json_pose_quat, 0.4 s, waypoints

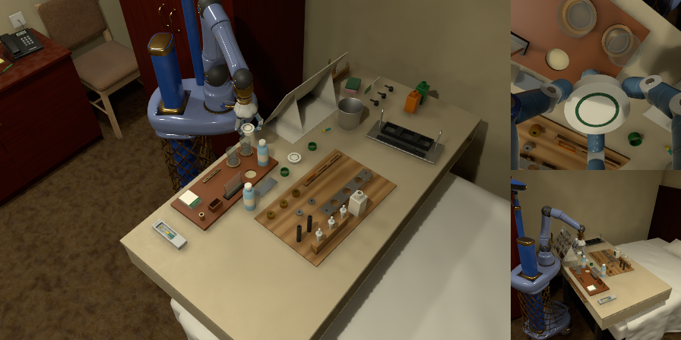R 231 -280 1076, 0 1 -100, 53 85 1, 53, tips 0 -32 147, 31 17 147, -31 18 146. Base. Camera 482 -1624 2332, -11 66 -74, 99 11 -5
{"arm": {"position": [0.231, -0.280, 1.076], "rotation": [0.002, -0.278, -0.960, -0.007], "gripper": 0.053, "thumb": [0.000, -0.032, 0.147], "index": [0.031, 0.017, 0.147], "middle": [-0.031, 0.018, 0.146]}, "base": [0.000, 0.000, 0.000]}

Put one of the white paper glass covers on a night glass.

{"arm": {"position": [0.218, -0.256, 1.040], "gripper": 0.039, "thumb": [0.000, -0.028, 0.145], "index": [0.023, 0.013, 0.145], "middle": [-0.026, 0.015, 0.145]}, "base": [0.000, 0.000, -0.001]}
